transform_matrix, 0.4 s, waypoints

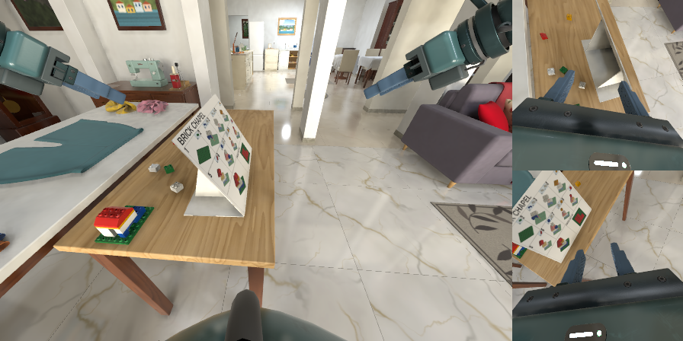R 493 -283 1117, 66 39 -65, 50 -87 -1, 45. L 492 279 1116, 65 -39 -65, -51 -86 0, 77. Base. Head -3 37. Camera 116 -5 1201, 79 -4 -61, -5 -100 0
right matrix: 0.563 0.499 0.659 0.493 0.317 -0.867 0.386 -0.283 0.764 -0.008 -0.646 1.117; gripper: 0.045
left matrix: 0.561 -0.507 0.655 0.492 -0.329 -0.862 -0.386 0.279 0.760 0.001 -0.650 1.116; gripper: 0.077
base: 0.000 0.000 0.000
head: -0.049 0.651

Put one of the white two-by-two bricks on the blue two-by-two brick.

right matrix: 0.563 0.499 0.659 0.493 0.317 -0.867 0.385 -0.283 0.763 -0.007 -0.646 1.117
left matrix: 0.561 -0.507 0.655 0.492 -0.328 -0.862 -0.386 0.280 0.760 0.002 -0.649 1.116
base: 0.009 -0.029 -0.056
